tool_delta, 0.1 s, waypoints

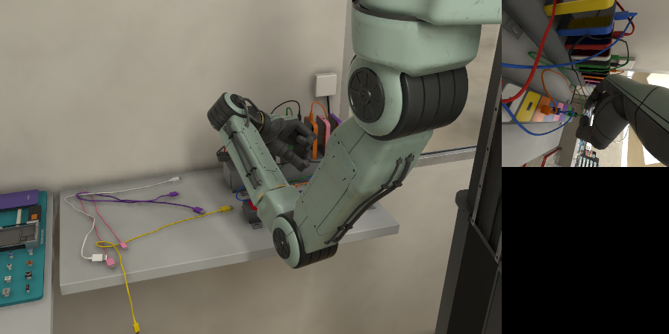R 138 643 1222, 75 62 -21, 25 3 97, 6, tips 22 38 129, 24 75 131, 8 52 90, -14 48 80. Camera 1612, 0 47 88, 100 1 0

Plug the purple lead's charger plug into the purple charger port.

R554460437505542516501t500499500i500500500m500500499r500500499
